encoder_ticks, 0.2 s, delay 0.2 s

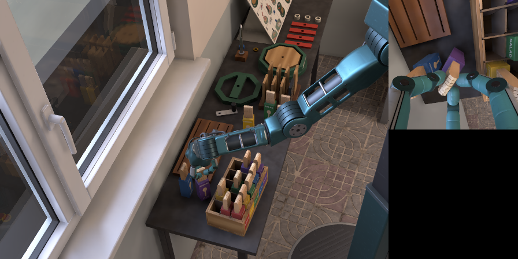R joints -75 42 44 -45 -77 -98, 303 497 160, 10 0 -100, -100 -1 -10, 15, tips 0 -21 152, 11 7 150, -12 7 150. Torso joints 811. Base. Camera -703 859 1527, 64 -23 -73, -42 -90 -9
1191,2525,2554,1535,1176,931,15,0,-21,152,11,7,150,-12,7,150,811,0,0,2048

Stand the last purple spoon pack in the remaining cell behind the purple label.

1221,2498,2842,1637,1039,655,0,0,-6,146,1,0,143,-2,1,144,811,0,0,2048
